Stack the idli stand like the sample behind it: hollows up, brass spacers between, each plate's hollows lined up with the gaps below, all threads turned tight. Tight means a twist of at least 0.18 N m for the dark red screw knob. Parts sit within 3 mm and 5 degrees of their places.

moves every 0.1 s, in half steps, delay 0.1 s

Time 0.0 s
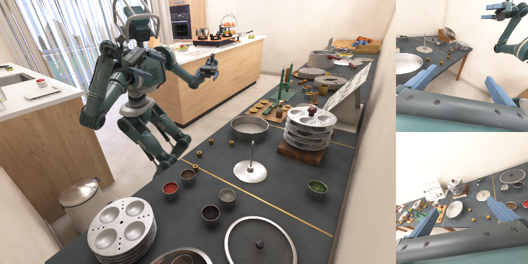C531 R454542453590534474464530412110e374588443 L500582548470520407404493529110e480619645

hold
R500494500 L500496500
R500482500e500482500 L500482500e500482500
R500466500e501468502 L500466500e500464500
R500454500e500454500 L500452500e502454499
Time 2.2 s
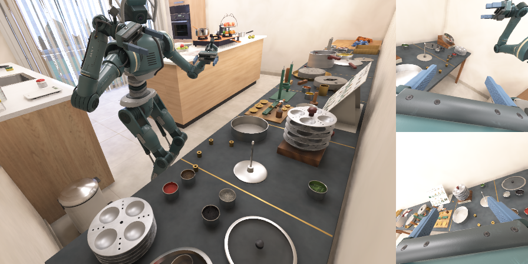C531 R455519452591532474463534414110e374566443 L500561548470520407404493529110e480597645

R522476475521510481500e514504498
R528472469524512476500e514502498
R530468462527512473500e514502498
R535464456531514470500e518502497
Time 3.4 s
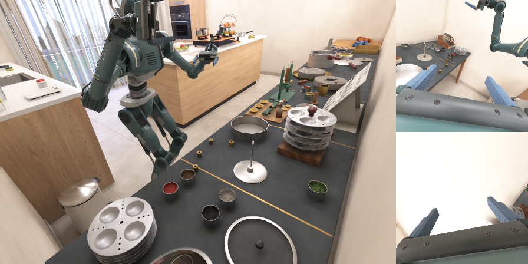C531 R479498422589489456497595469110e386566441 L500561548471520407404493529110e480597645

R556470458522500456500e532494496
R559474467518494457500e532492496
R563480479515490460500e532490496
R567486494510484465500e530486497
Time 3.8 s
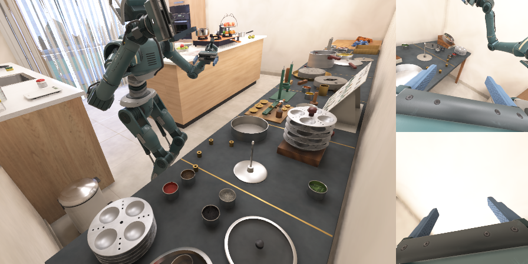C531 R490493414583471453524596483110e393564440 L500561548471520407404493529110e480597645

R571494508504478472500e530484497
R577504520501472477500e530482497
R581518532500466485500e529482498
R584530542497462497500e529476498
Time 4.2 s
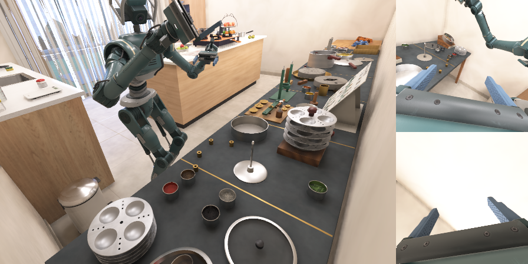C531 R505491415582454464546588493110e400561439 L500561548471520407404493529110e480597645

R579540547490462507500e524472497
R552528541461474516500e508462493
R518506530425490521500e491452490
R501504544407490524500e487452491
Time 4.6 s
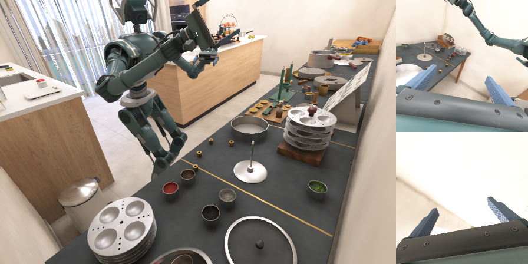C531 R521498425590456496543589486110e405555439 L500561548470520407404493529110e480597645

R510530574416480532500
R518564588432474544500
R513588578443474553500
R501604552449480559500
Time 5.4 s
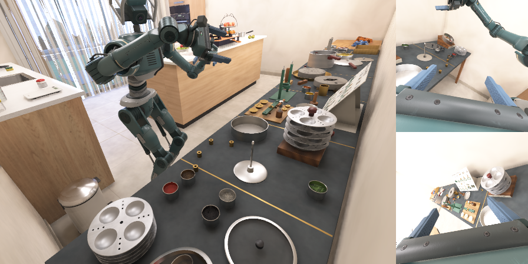C531 R520529443587540529499560420110e404537437 L500561548470520407404493529110e480597645

R447572441466518554500e490468503
R442558434469524549500e492474502
R439544431472526544500e490476503
R438532433476526539500e495476504
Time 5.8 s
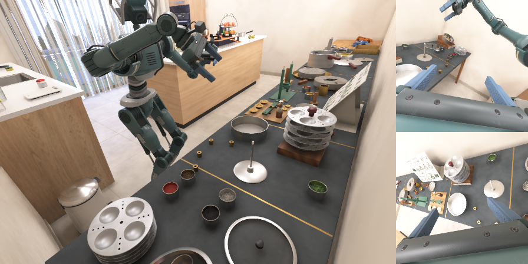C531 R508544430567574503467533412110e402530438 L500561548470520407404493529110e480597645

R442520438479526534500e495480504
R446512447481524529500e497480503
R453506456484522522500
R460502464488518516500
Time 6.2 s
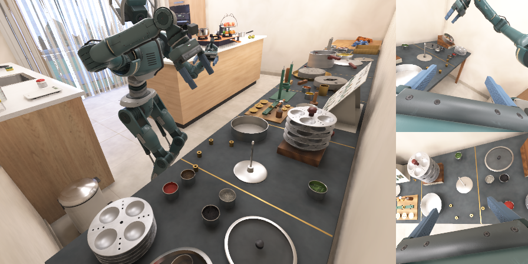C531 R496548417546586480446510416110e401526438 L500561548470520407404493529110e480597645

R469502472491514513500
R480500481495510510500
R491500490
R498500499498502501500
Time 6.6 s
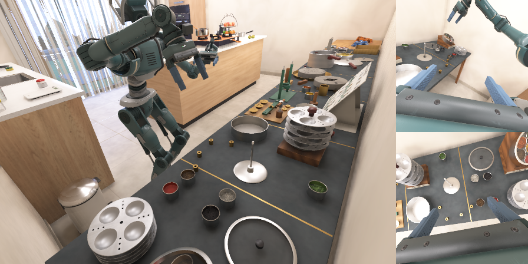C531 R490548412537588471438501422110e400525438 L500561548470520407404493529110e480597645

R500500500
hold
hold
R500500500 B501500498
B507499490
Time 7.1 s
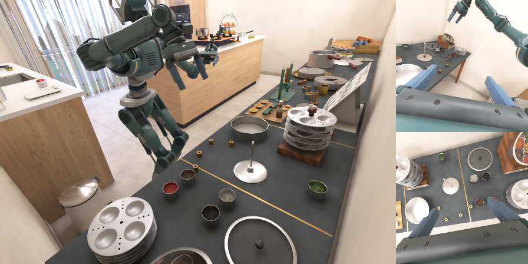C531 R490548412537588471437500422110e400524438 L500561548470520407404493529110e480597645

B517498478
B528497464
B537495451
B545494441
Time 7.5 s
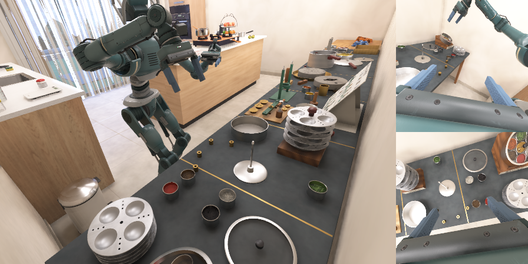C531 R486547404535588468433500426110e397525436 L504561539465520408406493534110e490597637

B551492434
B555491428
B556491425
B557491424
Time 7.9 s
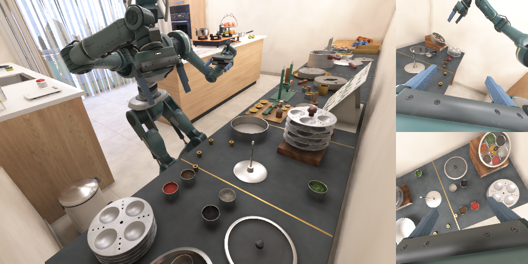C531 R471548380528588462420500440110e390525428 L514561509448520417415493552110e519597608

B555491426
B552491430
B547493437
B540494447
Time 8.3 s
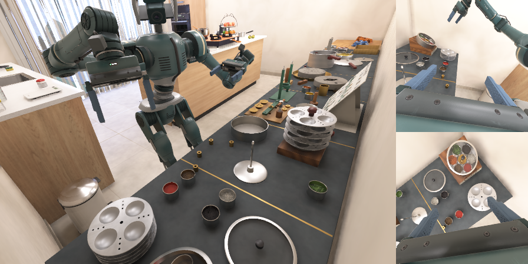C531 R447548356519588457409500459110e379525422 L518561473431520431428493569110e545597568

B532496457
B522497470
B512499483
hold
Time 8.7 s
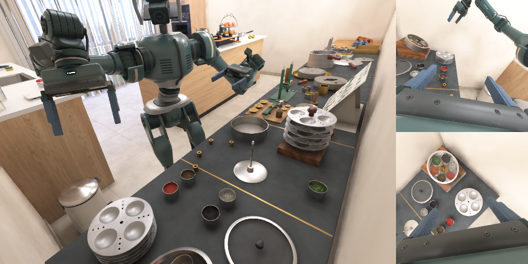C531 R432548345514588455404500471110e372525419 L517561452423520440438493578110e555597542

hold
hold
hold
hold
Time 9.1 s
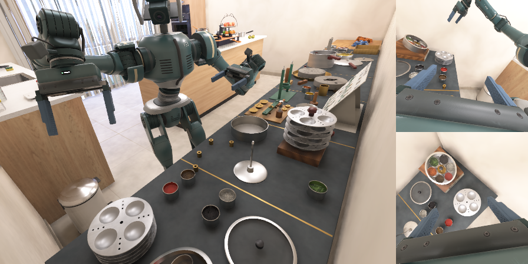C531 R429547345513588455404500473110e371525419 L516561450422520441439493579110e556597541

R500510500500504500466
R502524499500508500500
R501548496500516500500
R502566493500524500500
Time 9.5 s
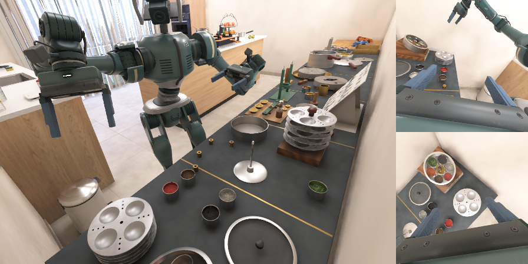C531 R429549345512588454403500475104e371525419 L516561450422520441439493579110e556597541

R502586493500530500500
R505598494500534500500
R505604494500536500500
R502604493500538500500
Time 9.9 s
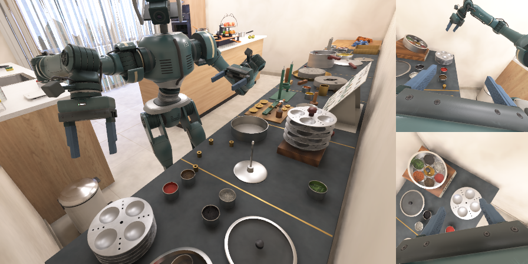C531 R430564343503588453400500493076e372530417 L516561450422520441439493579110e556597541

R502604493502538499500e530516482
R505602494502536499500
R505602494500536500500
R503602495500536500500
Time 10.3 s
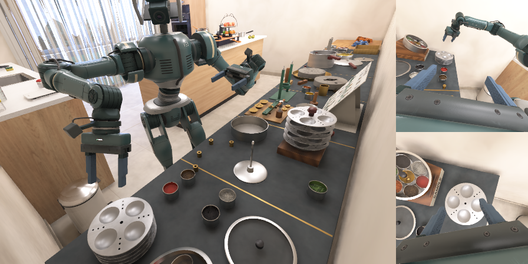C531 R431589342489588454403500524076e378534414 L516561450422520441439493579110e556597541

R503592497500534500500
R503576497500528500500
R501554498500520500500
R502532499500512500500
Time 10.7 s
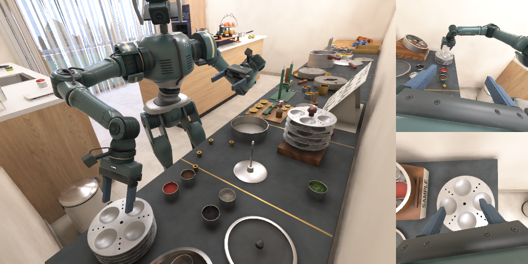C531 R431609341478588458411500546076e387540410 L516561450422520441439493579110e556597541

R500514500
hold
hold
hold
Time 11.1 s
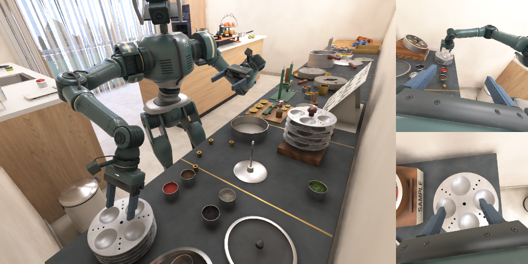C531 R431613341476588459414500551076e390542409 L516561450422520441439493579110e556597541

R493520490
R484540482501498502500
R487546485
R496538495
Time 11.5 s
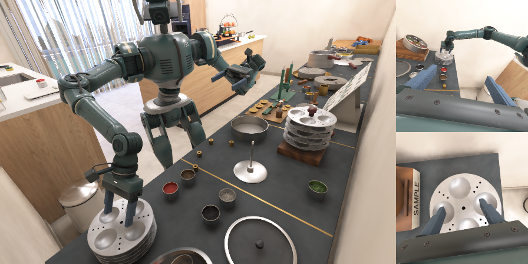C531 R429619338475588460414499551076e391544409 L516561450422520441439493579110e556597541

R500526500e511504497
R500516500e508502498
Re504498499
hold
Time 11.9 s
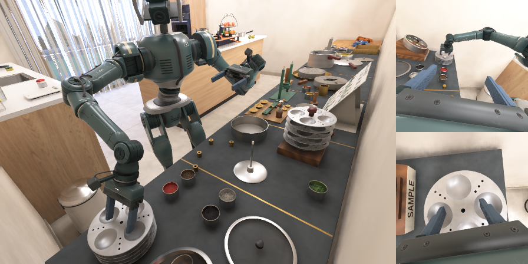C531 R429624338475588459414499550076e393546409 L516561450422520441439493579110e556597541

hold
R500500500500500500460
R500500500500500500460
R500500500500500500460
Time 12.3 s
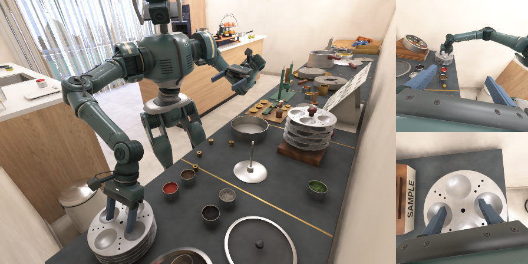C531 R429624338475588459414499550068e393546409 L516561450422520441439493579110e556597541

R500502500500500500460
R500506500500500500460
R498508501500500500490
R498508501500500500490
R498508501500500500490
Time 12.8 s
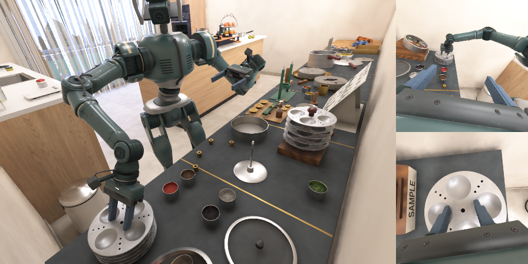C531 R429623338475588459414499550052e393546409 L516561450422520441439493579110e556597541

hold
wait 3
R500496500
R500484500
R500460500
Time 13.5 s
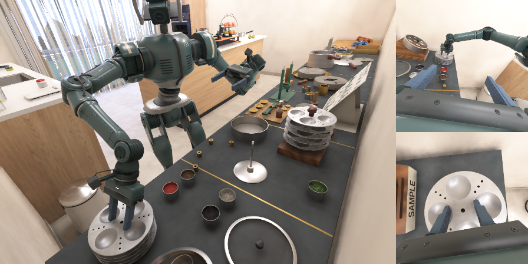C531 R429623338475588459414499550052e393546409 L516561450422520441439493579110e556597541

R507440502500496500500
R525432507500488500500
R544434514500478500500
R561440521500470500500
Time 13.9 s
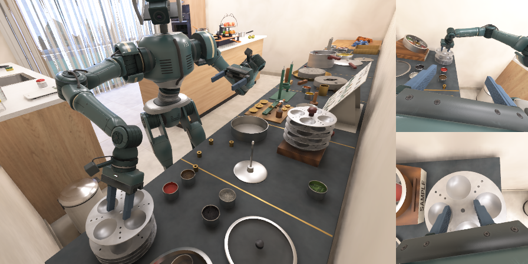C531 R433610339478588458411499545052e390541409 L516561450422520441439493579110e556597541

R573448526500466500500
R584464529500464500500
R588480530500464500500
R593492532500462500500
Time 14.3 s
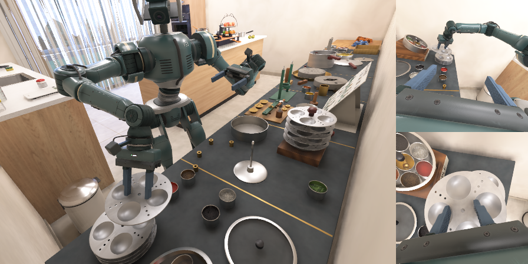C531 R449601345489588454402499521052e391537409 L516561450422520441439493579110e556597541

R593498532500464500500e541496492
R596500536500464500500e546496492
R595500536500464500500e544496495
R595500536500464500500e547498496
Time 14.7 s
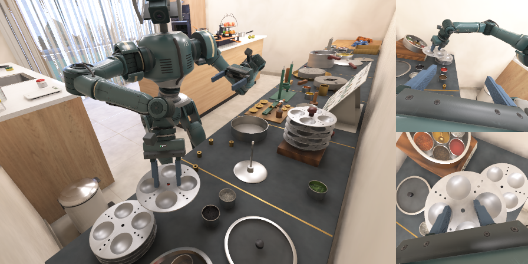C531 R469601352502588452400499494052e400536407 L516561450422520441439493579110e556597541

R594498534501464498500
R596498534501464498500
R594500534500464500500
R595502536498464501500
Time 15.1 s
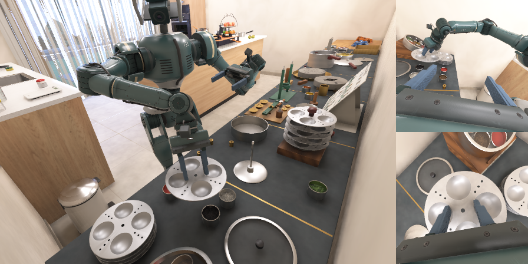C531 R490601359514588455405499468052e410537407 L516561450422520441439493579110e556597541

R595502536500464500500
R590508535500464500500
R586512535499466498500
R566510526499474498500
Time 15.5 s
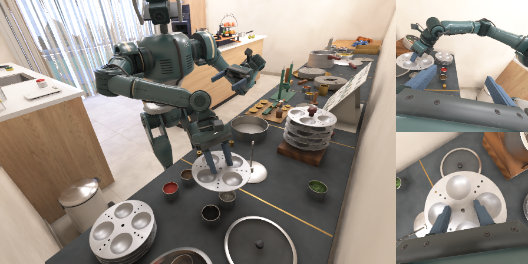C531 R510602367525588460418498443052e423539408 L516561450422520441439493579110e556597541

R543508516500484500500
R519504509500492500500
hold
hold
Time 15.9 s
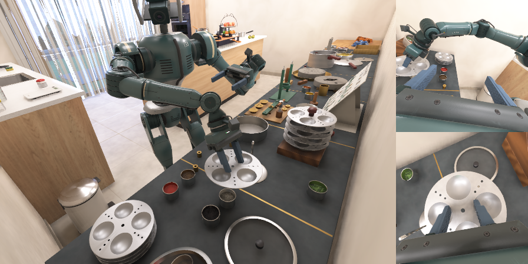C531 R518604370530588463424499435052e430541409 L516561450422520441439493579110e556597541

hold
R507488508500498500500
R514474519500496500500e507482502
R527456536500492500500e512472505
R538446551500490500500e523468508
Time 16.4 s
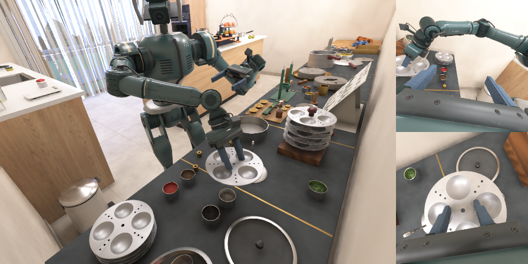C531 R519601372530588464425499434052e431540410 L516561450422520441439493579110e556597541

R551450564500488500500
R557466577500488500500
R560486582500488500500
R563498583500488500500
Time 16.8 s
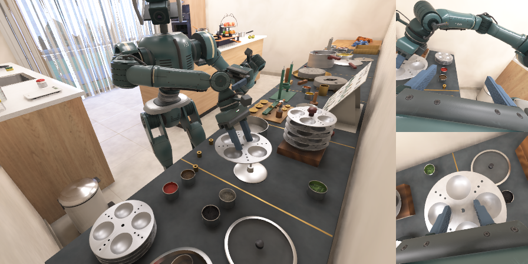C531 R529592385533588467431499428052e437534412 L516561450422520441439493579110e556597541

R556508573500490500500
R545516558500492500500
R524526532
R510534512
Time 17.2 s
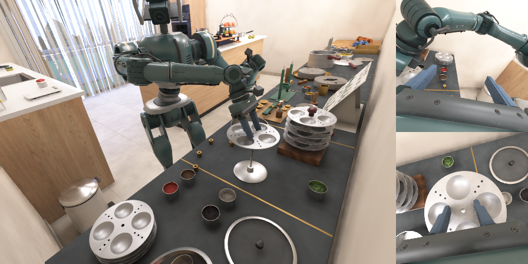C531 R541593401535588469436498423052e447535417 L516561450422520441439493579110e556597541

R500528500
R498518501
hold
R500502500
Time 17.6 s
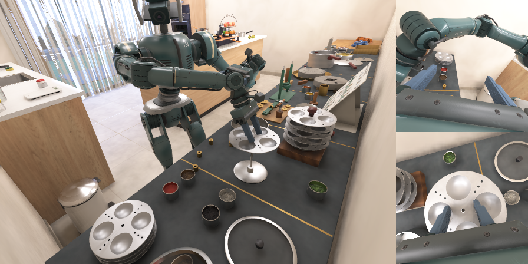C531 R542599402536588469437499423052e448538417 L516561450422520441439493579110e556597541

hold
hold
R500504500499498498500
R501512502
R499516502
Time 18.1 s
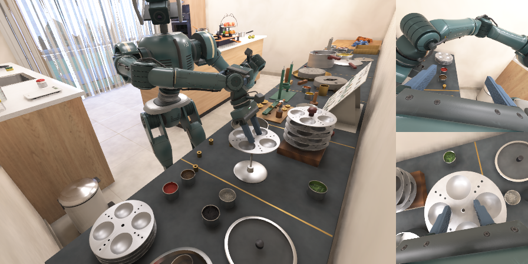C531 R542600402536588469437499422052e448538417 L516561450422520441439493579110e556597541

R499518502
R500518500
R500520500
R500518500
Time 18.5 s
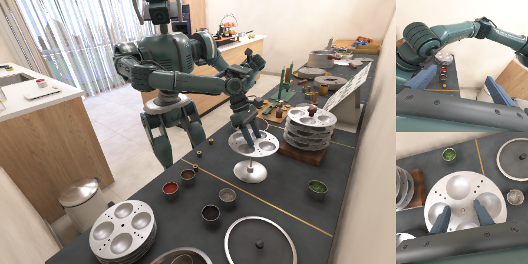C531 R542603402537588469437499422052e448540417 L516561450422520441439493579110e556597541

R500518500
R500510500
hold
hold
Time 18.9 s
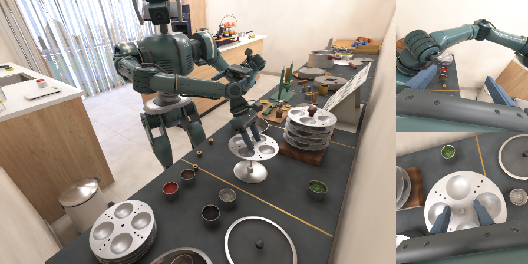C531 R542607403537588469437499422052e449542417 L516561450422520441439493579110e556597541

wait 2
R500506500
R500518500
R500534500
R500548500
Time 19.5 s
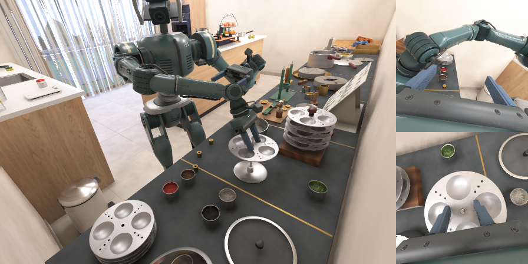C531 R542609403537588469437499422052e449543418 L516561450422520441439493579110e556597541

R498562501
R498572501
R500574500
R501568502e515534514
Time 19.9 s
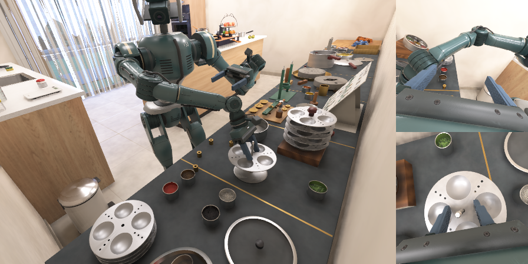C531 R542622402537588469437499422052e450550419 L516561450422520441439493579110e556597541

R501550502
R501532502
R498516501500500500490
R498506499500500500522
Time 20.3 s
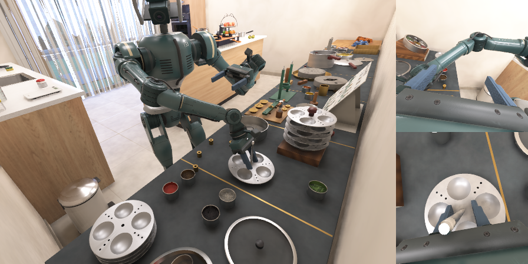C531 R542633403537588469438499422042e452556421 L516561450422520441439493579110e556597541

hold
hold
hold
hold
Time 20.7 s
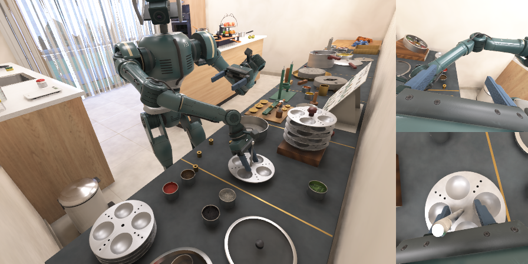C531 R542634403537588469438499422060e452557421 L516561450422520441439493579110e556597541

hold
hold
hold
hold
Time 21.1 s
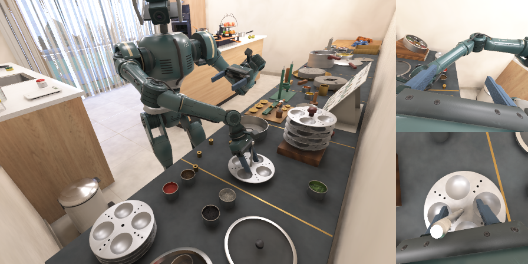C531 R542634403537588469438499422064e452557421 L516561450422520441439493579110e556597541

hold
hold
hold
L499502498502500499500
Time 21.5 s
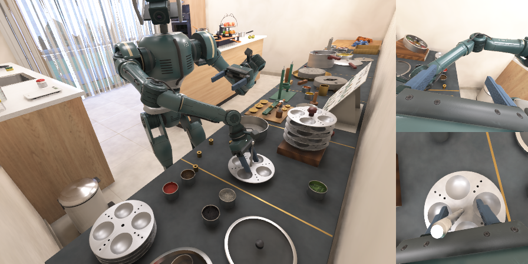C531 R542634403537588469438499422064e452557421 L516561450422520441439493579110e556597541

L499506496508500498500
L498512492515498495500
L498520488522496491500e526470490
L501528483531492486500e536458487
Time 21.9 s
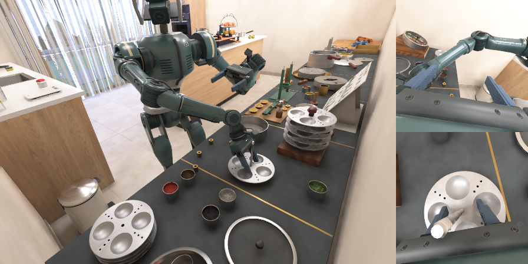C531 R542634403537588469438499422064e452557421 L516562449422524442438489578110e557596539

L509536481539488484500e542448485
L521542481543482483500e544440487
L538546482546472480500e545430490
L557548483547462475500e544424493
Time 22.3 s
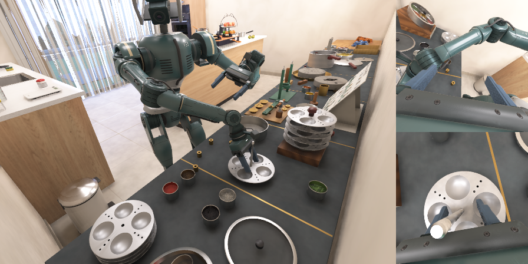C531 R542634403537588469438499422064e452557421 L517569445431548445430477568110e566585536

L578546487547454475500e541418498
L596542494542446475500e537418505
L613534501538438474500e535412512
L624522508532432476500e529418519
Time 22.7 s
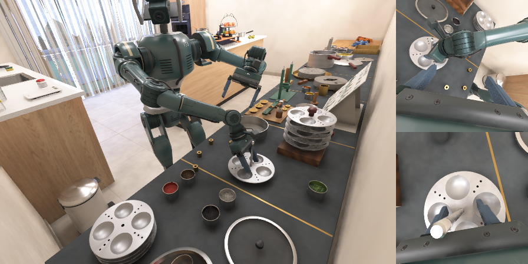C531 R542634403537588469438499422064e452557421 L533579442460576449409473532110e575568536

L632510516525430478500e522424523
L630502523516432478500e516428526
L626494529511436480500e512436526
L614488532507440483500e508450525
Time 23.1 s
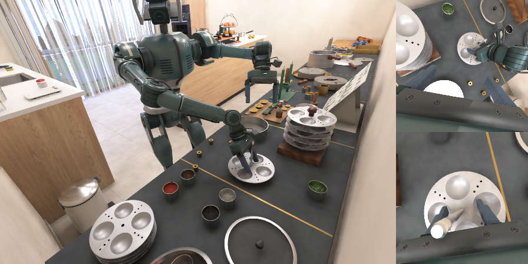C531 R542634403537588469438499422064e452557421 L560582445499589454403488479110e580552541

L596486534504448486500e504462522
L578486531500458487500e502466520
L557488522500470492500e503478516
L533492513499484496500e501488510
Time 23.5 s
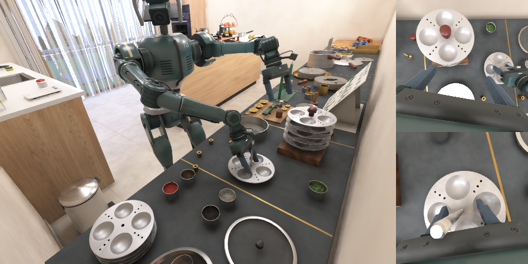C531 R542634403537588469438499422064e452557421 L582580452525589462418499443110e581542546

L512498507499494498500e499496504
hold
hold
L500500500
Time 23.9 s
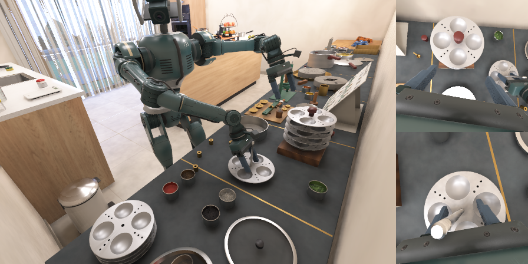C531 R542634403537588469438499422064e452557421 L586578454529588463422500437110e581541548

L500500500500500500460
R500492500 L496504499500502500460
R500482500 L487510500500508500460
R499460502 L475520499502516499460
